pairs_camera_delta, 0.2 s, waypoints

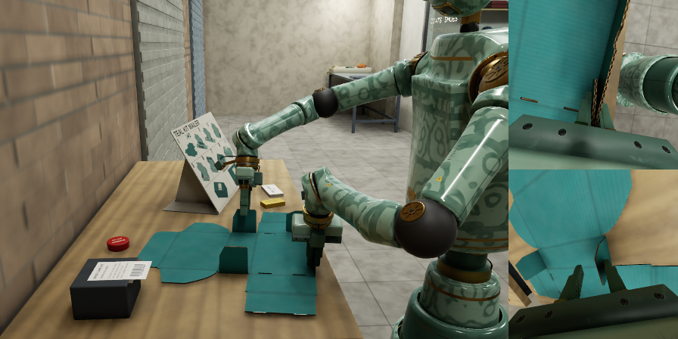R -26 119 1236, -4 99 -11, 12 11 99, 38. L 142 216 1053, 0 85 52, 100 4 -5, 8. Base. Camera 525, 0 -96 -27

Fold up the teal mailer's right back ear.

R: position x=-3 y=+23 z=-22 rotation rx=-0.1 ry=+0.0 rz=+0.0 grip=-1 | L: position x=+0 y=+0 z=+0 rotation rx=-0.5 ry=+0.3 rz=-0.1 grip=-8 | base forward=+0 left=+0 turn_left=+0.0
